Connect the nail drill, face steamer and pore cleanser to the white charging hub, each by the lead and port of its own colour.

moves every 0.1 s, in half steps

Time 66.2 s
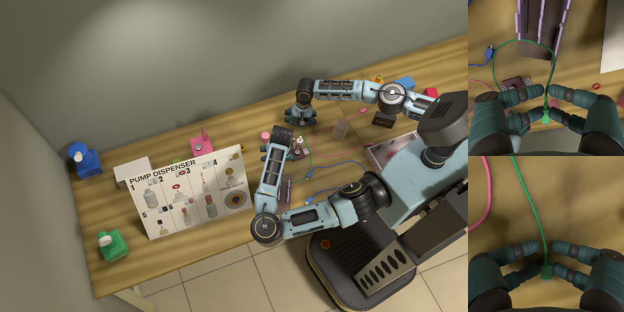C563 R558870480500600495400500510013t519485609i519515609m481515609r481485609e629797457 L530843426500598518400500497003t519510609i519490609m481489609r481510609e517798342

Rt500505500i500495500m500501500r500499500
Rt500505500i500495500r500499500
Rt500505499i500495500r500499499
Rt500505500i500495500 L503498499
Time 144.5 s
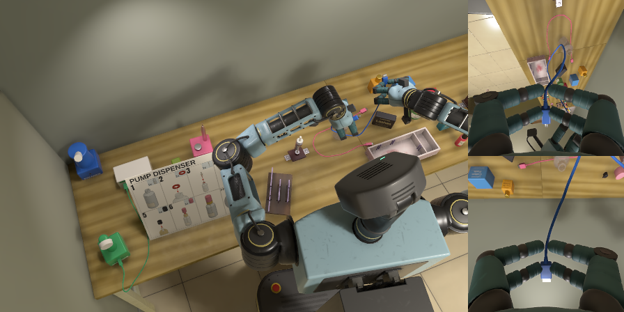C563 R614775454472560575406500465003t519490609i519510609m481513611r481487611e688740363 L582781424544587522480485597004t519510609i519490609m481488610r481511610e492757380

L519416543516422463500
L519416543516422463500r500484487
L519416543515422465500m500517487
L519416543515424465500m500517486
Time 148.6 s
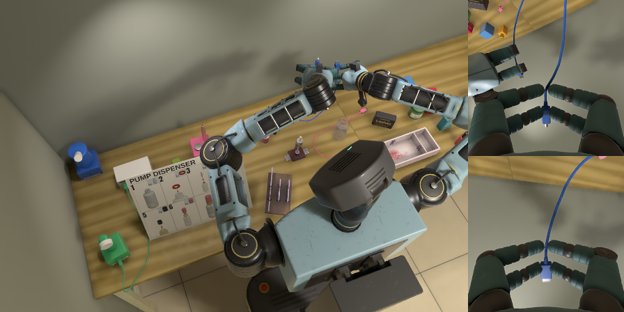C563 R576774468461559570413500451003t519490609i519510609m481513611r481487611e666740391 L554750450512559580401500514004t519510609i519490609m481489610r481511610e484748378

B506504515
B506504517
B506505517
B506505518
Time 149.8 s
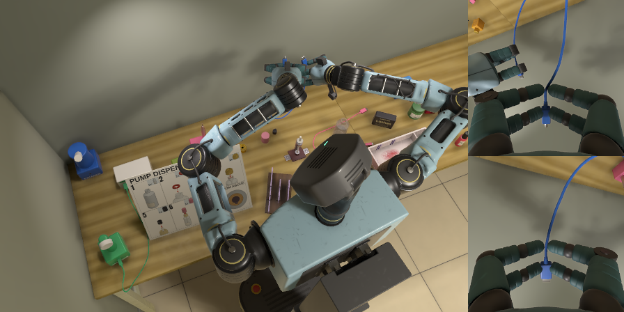C563 R551774473452559565419500441003t519490609i519510609m481513611r481487611e648740407 L531750453502559581400500503004t519510609i519490609m481489610r481511610e470748372

B501500501
B501500502
B501501505
Lm500522477 B502502508
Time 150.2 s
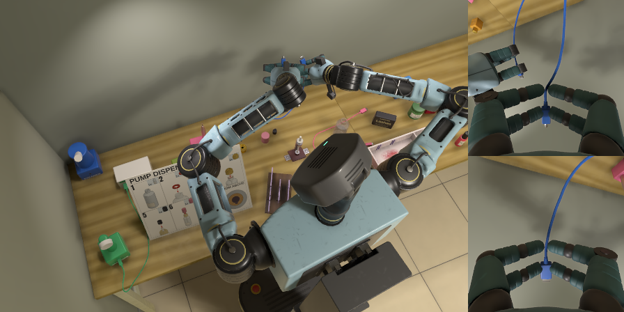C563 R550774473452559565420499441003t519490609i519510609m481513611r481487611e647740408 L530750453502559581400500502004t519510609i519490609m481489610r481511610e469748372

Lm500522476r500478476 B504503510
B505504512
B505504514
B505504516
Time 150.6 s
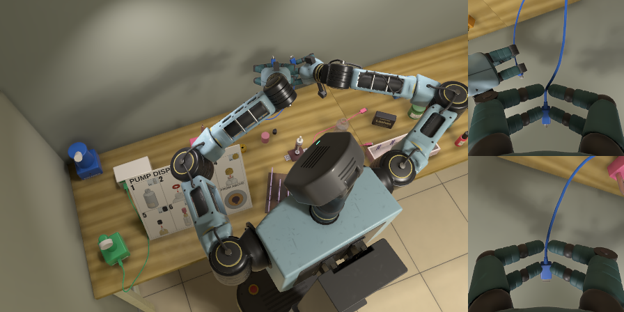C563 R542774474450559563422500438003t519490609i519510609m481513611r481487611e642740412 L523750453499559581400500498004t519510609i519490609m481489610r481511610e465748370

B506505517
B506505517
B506505517
B506505517
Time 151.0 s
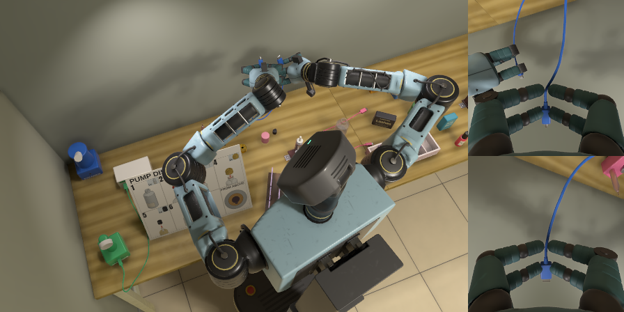C563 R531774474446559560425500434003t519490609i519510609m481513611r481487611e634740418 L512750452494559580400500493004t519510609i519490609m481489610r481511610e460748366

B506505516
B505504515
B504503513
B504503511
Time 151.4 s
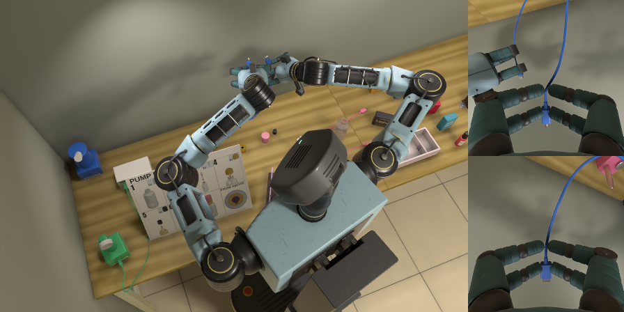C563 R522774474444559558428500431003t519490609i519510609m481513611r481487611e627740423 L504750452491559580401500489004t519510609i519490609m481489610r481511610e455748363

B503502509
B502502506
B501501503
hold
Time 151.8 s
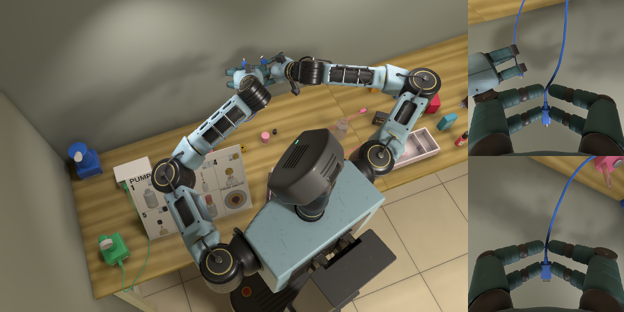C563 R518774474443559557429500429003t519490609i519510609m481513611r481487611e624740424 L501750451490559580401500487004t519510609i519490609m481489610r481511610e453748362

Lm500522476 B501500502
Lr500478476 B501501503
B502501505
B502502506
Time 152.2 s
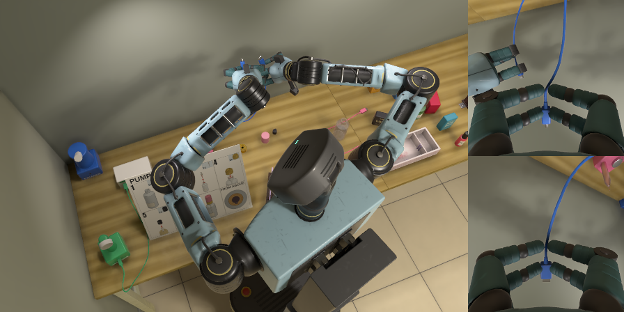C563 R516774474442559556430500429003t519490609i519510609m481513611r481487611e623740425 L500750451489559580401500486004t519510609i519490609m481489610r481511610e453748361

B503502507
B503503508
B504503510
B504503512
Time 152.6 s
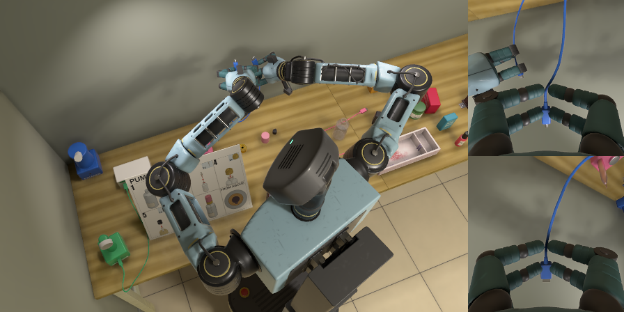C563 R511774474441559555432500427003t519490609i519510609m481513611r481487611e619740428 L495750450487559580401500484004t519510609i519490609m481489610r481511610e450748360

B504503513
B504504514
B505504514
B506504515
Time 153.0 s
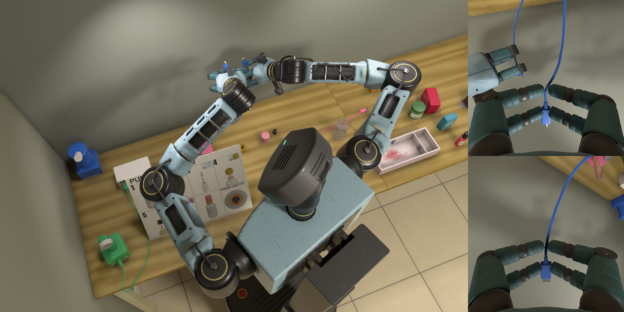C563 R502774473439559552435500424003t519490609i519510609m481513611r481487611e612740431 L487750449484559579402500480004t519510609i519490609m481489610r481511610e446748356

B506505516
B506505517
B506505518
B506505518
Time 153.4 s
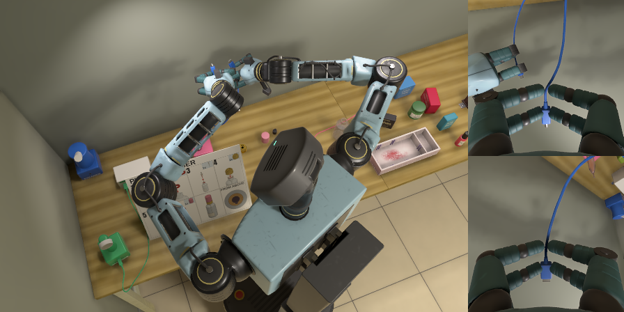C563 R491774471436559549439500421003t519490609i519510609m481513611r481487611e603740435 L477750447480559578403500475004t519510609i519490609m481489610r481511610e441748353

B506505518
Lm500522475r500478475 B507505518
B507505519
B507505519
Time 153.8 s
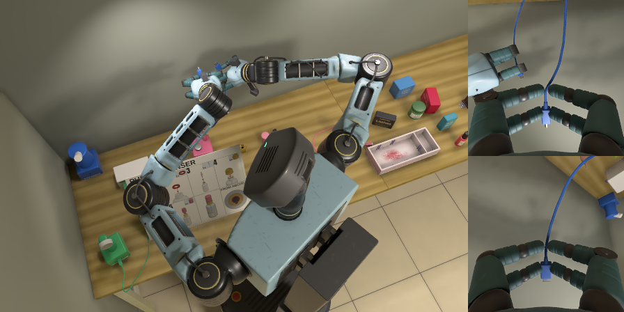C563 R480774469434559546443500418003t519490609i519510609m481513611r481487611e594740439 L467750444475559577405500469004t519510609i519490609m481489609r481511609e437748348

B506505518
B506505517
B506505517
B506505517
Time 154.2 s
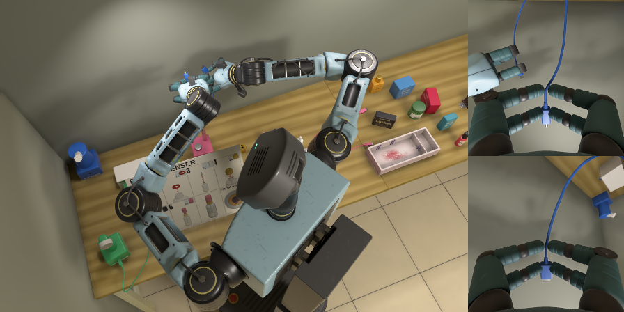C563 R469774467431559542447500415003t519490609i519510609m481513611r481487611e585740442 L458750440471559575406500465004t519510609i519490609m481489609r481511609e432748343

B505505516
B505504515
B505504514
B505503512
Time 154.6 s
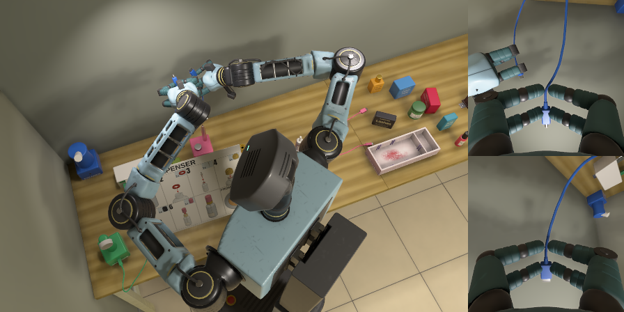C563 R460774464430559539451500413003t519490609i519510609m481513611r481487611e576740445 L450750437468559574408500461004t519510609i519490609m481489609r481511609e429748339

B504503511
B504503510
B503503509
B503502508
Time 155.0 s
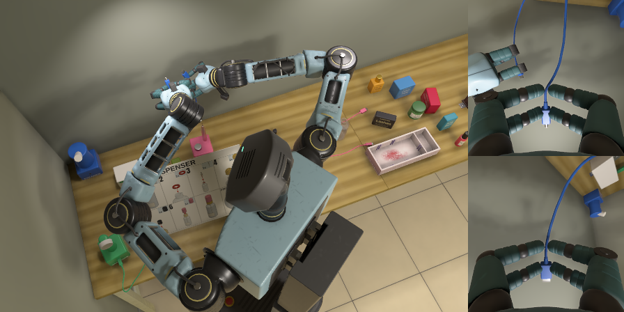C563 R454774462429559537454500411003t519490609i519510609m481513611r481487611e571740446 L445750435466559573409500458004t519510609i519490609m481489609r481511609e426748336

B502502507
B502501505
B501501503
hold
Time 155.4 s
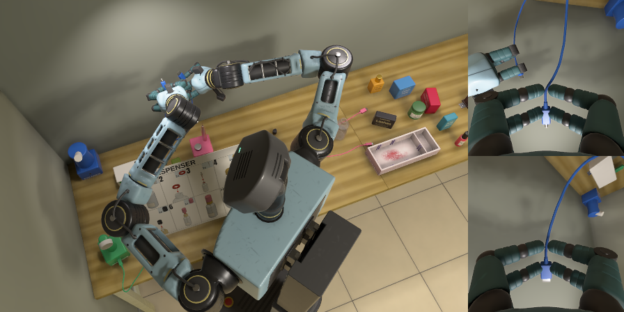C563 R452774461428559536455500411003t519490609i519510609m481513611r481487611e568740447 L443750434465559573410500457004t519510609i519490609m481489609r481511609e425748334

hold
B500500501
B501501503
B502501505
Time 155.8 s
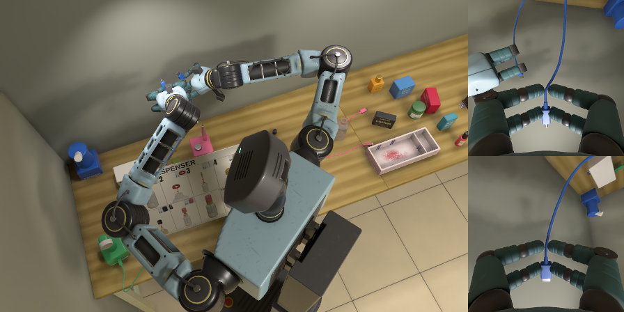C563 R451774461428559536455500411003t519490609i519510609m481513611r481487611e567740447 L442750434465559573410500456004t519510609i519490609m481489609r481511609e425748334

B502502507
B503502508
B503503509
B504503510
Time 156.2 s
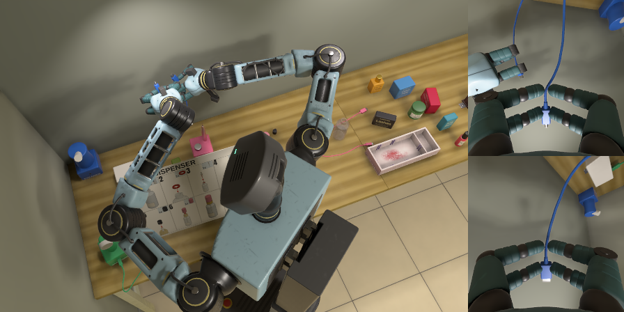C563 R446774459427559534457500410003t519490609i519510609m481513611r481487611e563740448 L438750432463559572411500454004t519510609i519490609m481489609r481511609e423748332

B504503512
B505504513
Lr500478476 B505504514
B506504515
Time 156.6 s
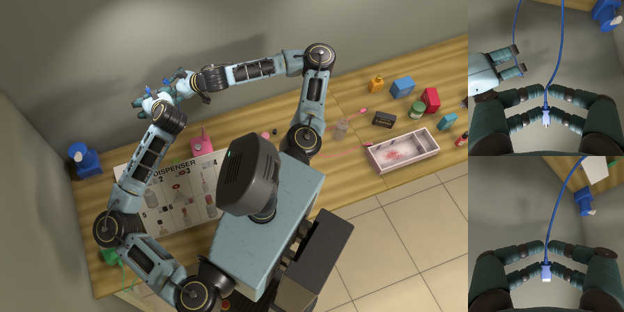C563 R438774456426559531461500408003t519490609i519510609m481513611r481487611e556740449 L431750428460559570413500451004t519510609i519490609m481489609r481511609e420748328

B506504516
B506505517
Lm500522476 B506505518
B506505518
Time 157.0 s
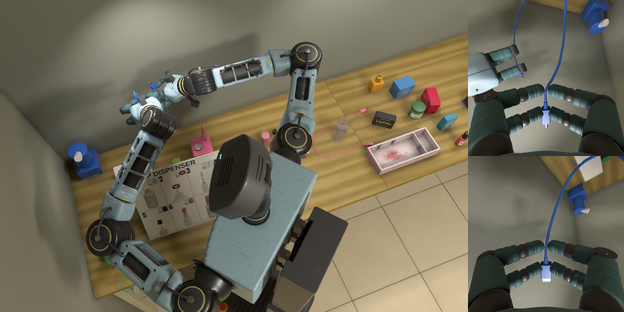C563 R428774451424559527466500406003t519490609i519510609m481513611r481487611e546740451 L423750423457559568416500446004t519510609i519490609m481489609r481511609e417748323

B506505518
B506506518
B506505518
B507505518
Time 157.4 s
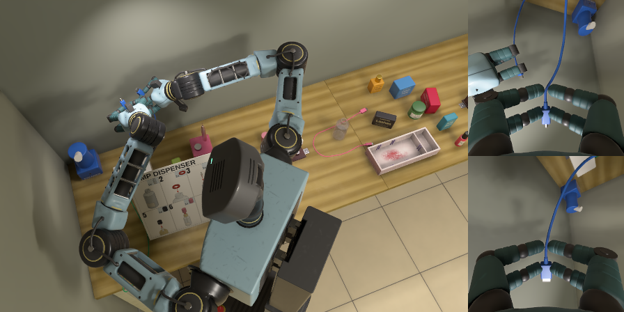C563 R418774445423559523471500404003t519490609i519510609m481513611r481487611e536740451 L414750417453559566418500442004t519510609i519490609m481489609r481511609e414748317

B507505518
B506505518
B506505517
B506505517
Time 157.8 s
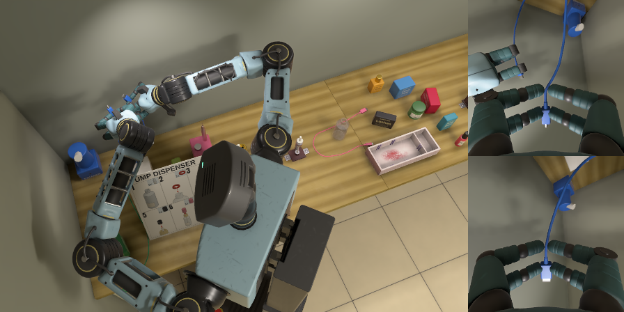C563 R409774440422559519476500403003t519490609i519510609m481513611r481487611e526740452 L406750412450559563422500438004t519510609i519490609m481489609r481511609e411748311

B506505516
B505504515
B504504513
B504503512
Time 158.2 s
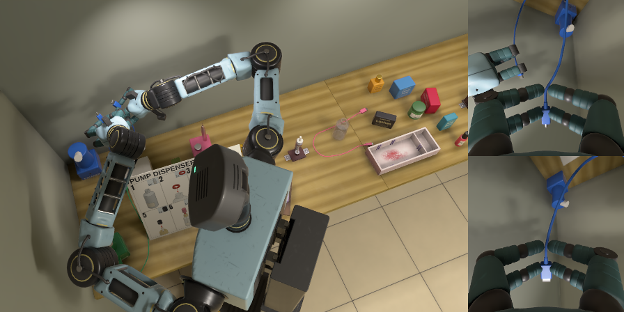C563 R402774435421559516479500402003t519490609i519510609m481513611r481487611e518740452 L400750407448559561424500435004t519510609i519490609m481489609r481511609e409748306

B504503511
B504503510
B503503509
B503502508
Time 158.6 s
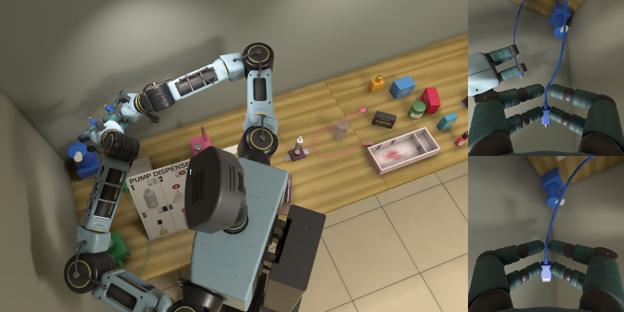C563 R396774431421559514483500402003t519490609i519510609m481513611r481487611e512740451 L396750403446559560426500433004t519510609i519490609m481489609r481511609e408748302

B502501506
B501501504
hold
hold
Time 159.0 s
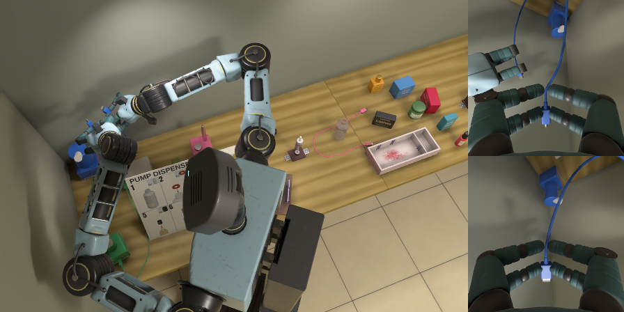C563 R395774430421559513484500401003t519490609i519510609m481513611r481487611e510740451 L394750401445559559427500432004t519510609i519490609m481489609r481511609e407748301

hold
hold
hold
hold
hold
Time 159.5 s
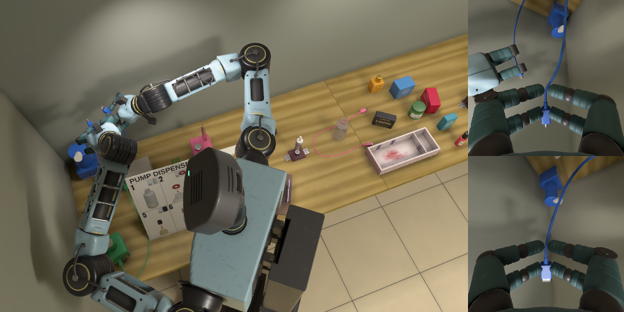C563 R395774430421559513484500401003t519490609i519510609m481513611r481487611e510740451 L394750401445559559427500432004t519510609i519490609m481489609r481511609e407748301

R502508496499502497500 L499506491500498500500
R500520494495506491500 L498516484499494497500
R499544493491512481500 L491538470497490497500
R496568490486518470500 L486558457494484493500
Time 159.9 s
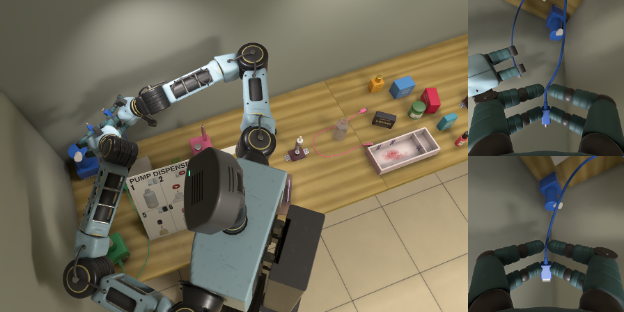C563 R395778429425564514480498402003t519490609i519510609m481513611r481487611e508740451 L394753399444560557429500429004t519510609i519490609m481489609r481511609e407749300

R494596489483526458500 L478580443493478491500
R493618486479532448500 L474596433490472487500
R491634485475536442500e389504481 L470606427490470487500
R492642483474536439500e382512472 L471608425488468486500
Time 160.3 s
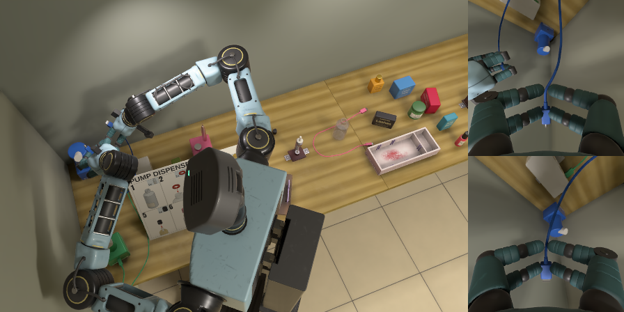C563 R394797428448584516463494407003t519490609i519510609m481513611r481487611e494740450 L389768389440566546440501420004t519510609i519490609m481489609r481511609e406756294

R492644483472538438500e382516461 L473602430490472487500
R494640484473536441500 L478590439491474490500
R493626486475534446500 L483568452493480491500
R494606489480528455500 L489544465
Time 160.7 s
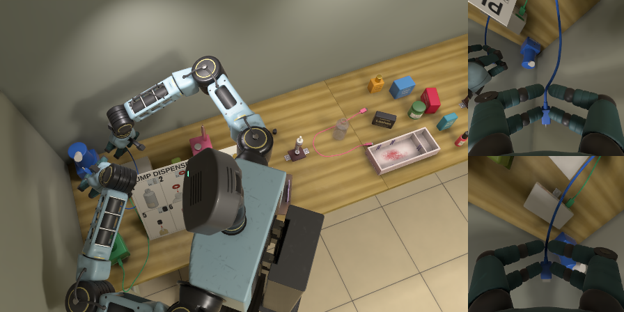C563 R393820426480597510444496417003t519490609i519510609m481513611r481487611e477744444 L385782380439571535451501413004t519510609i519490609m481489609r481511609e405763288

R496580490484522465500 L496526479497492497500
R499554493490514476500
R500530496495508487500
hold
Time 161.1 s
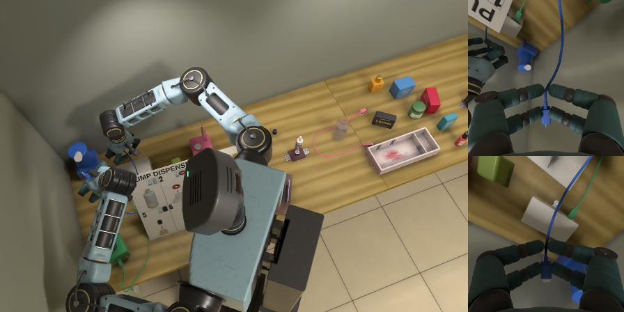C563 R392829425494600505437500422003t519490609i519510609m481513611r481487611e468749438 L385785378439572532453500412004t519510609i519490609m481489609r481511609e405764287

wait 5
R502496496
hold
hold
hold
R504504491498504499500
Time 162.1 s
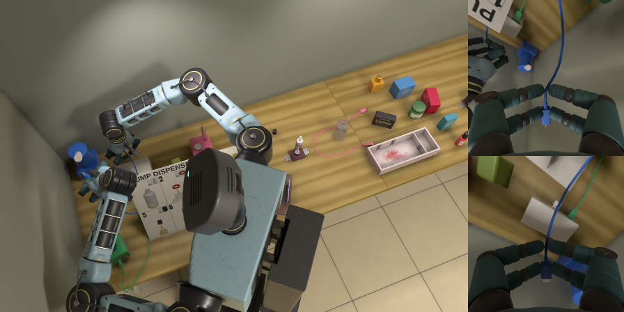C563 R392829425494600505437500422003t519490609i519510609m481513611r481487611e467749437 L385785378439572532453500412004t519510609i519490609m481489609r481511609e406764287

R508512482495510496500
R513530464489522491500
R517544449483532489500
R521558435480540485500
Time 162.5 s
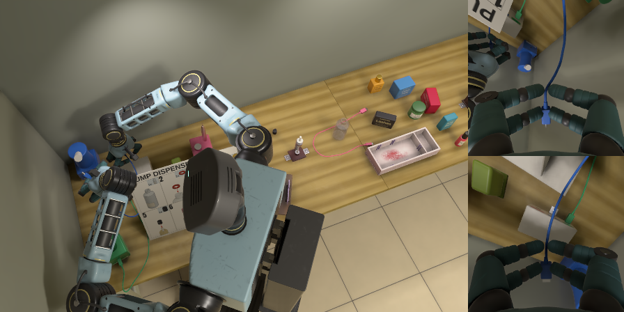C563 R394833421498600500430499429003t519490609i519510609m481513611r481487611e466752436 L385785378439572532453500412004t519510609i519490609m481489609r481511609e406764287

R523564430478544484500
R526570424477546484500
R527570425475546483500e483544473
R526570428478542484500
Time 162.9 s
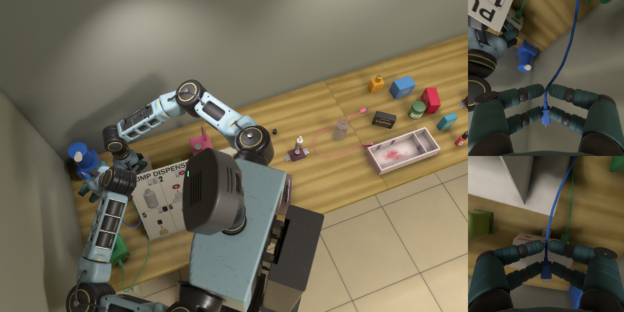C563 R397843410505599488415498448003t519490609i519510609m481513611r481487611e463758433 L385785378439572532453500412004t519510609i519490609m481489609r481511609e406764287

R524568438483538489500
R518568451495526496500
R512568466506516500500
R509560480513508505500
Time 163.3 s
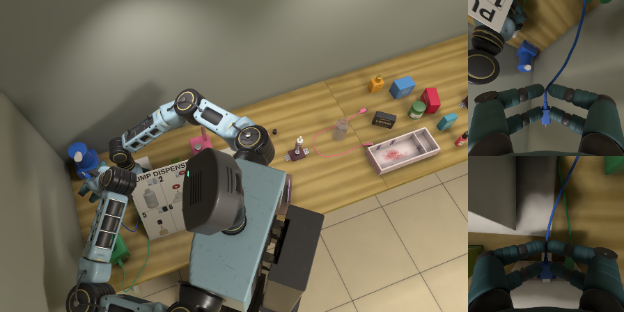C563 R400854401508598481407500463003t519490609i519510609m481513611r481487611e462764429 L385785378439572532453500412004t519510609i519490609m481489609r481511609e406764287

R505548487513504505500
R503528493
R502514494506500502500
hold
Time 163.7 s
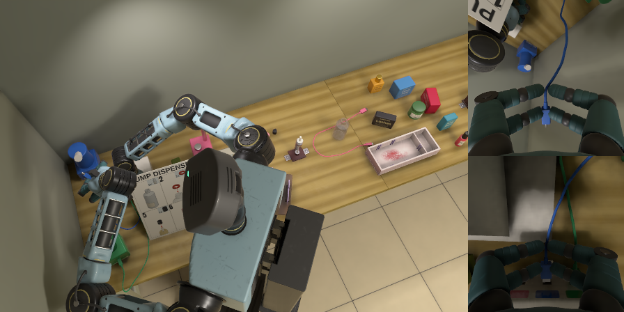C563 R401861400505599487406500465003t519490609i519510609m481513611r481487611e461767427 L385785378439572532453500412004t519510609i519490609m481489609r481511609e406764287

hold
hold
R503498499
hold
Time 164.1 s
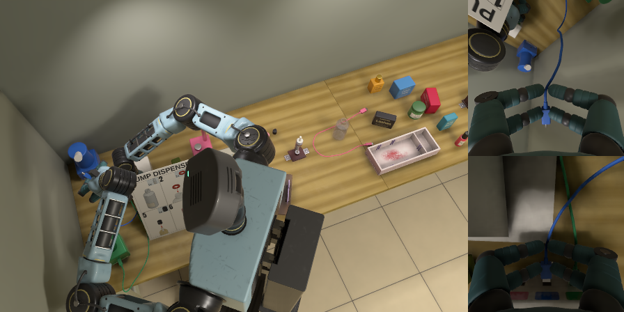C563 R401861400505599487407500464003t519490609i519510609m481513611r481487611e461767427 L385785378439572532453500412004t519510609i519490609m481489609r481511609e406764287

hold
hold
hold
hold
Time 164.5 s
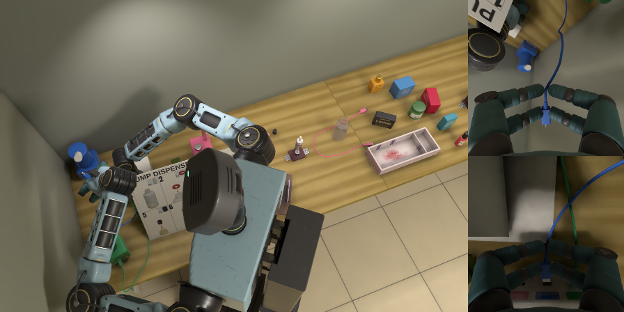C563 R401861400505599487407500464003t519490609i519510609m481513611r481487611e461767427 L385785378439572532453500412004t519510609i519490609m481489609r481511609e406764287

hold
hold
hold
hold
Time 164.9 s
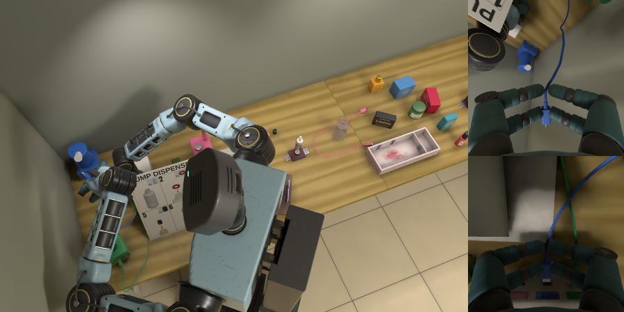C563 R401861400505599487407500464003t519490609i519510609m481513611r481487611e461767427 L385785378439572532453500412004t519510609i519490609m481489609r481511609e406764287

hold
hold
hold
hold
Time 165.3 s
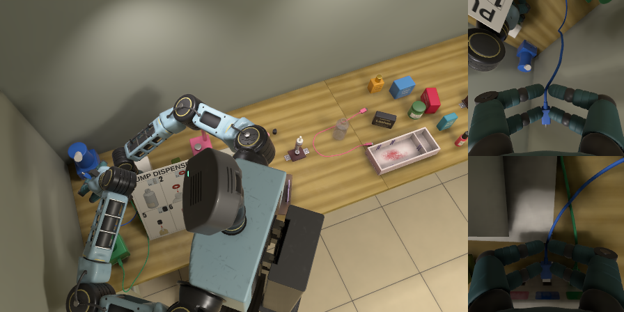C563 R401861400505599487407500464003t519490609i519510609m481513611r481487611e461767427 L385785378439572532453500412004t519510609i519490609m481489609r481511609e406764287

R497500501503500503500
R497500503505500504500
R497500503
hold
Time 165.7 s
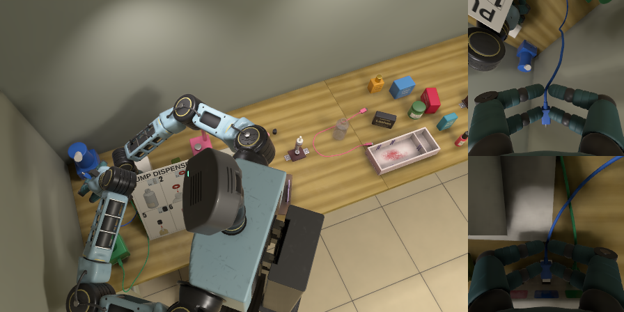C563 R400861400504599489407499464003t519490609i519510609m481513611r481487611e461767427 L385785378439572532453500412004t519510609i519490609m481489609r481511609e406764287

R500498500502500501500
hold
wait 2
R502500501
R501502503
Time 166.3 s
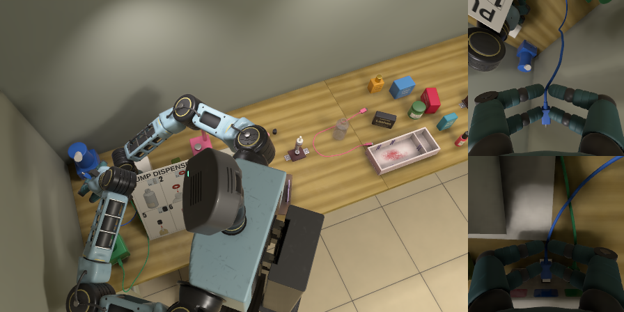C563 R400861401503599490407499464003t519490609i519510609m481513611r481487611e461767427 L385785378439572532453500412004t519510609i519490609m481489609r481511609e406764287

hold
R502502501
hold
hold
hold
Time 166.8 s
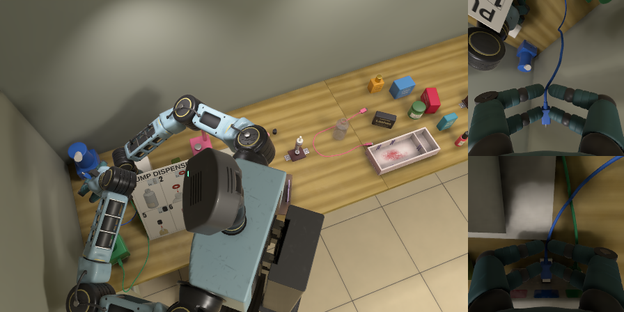C563 R400862401503599490407499464003t519490609i519510609m481513611r481487611e461767427 L385785378439572532453500412004t519510609i519490609m481489609r481511609e406764287

R501500498
R500500500
R499500502
R500500504
R500500506
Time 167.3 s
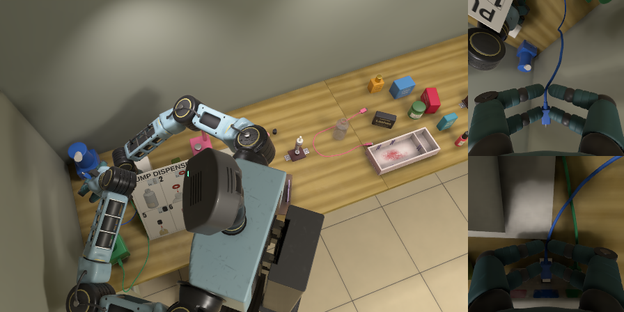C563 R400862402503599490407499464003t519490609i519510609m481513611r481487611e461767426 L385785378439572532453500412004t519510609i519490609m481489609r481511609e406764287

R499498508
R498498510
R497498512
R496498514
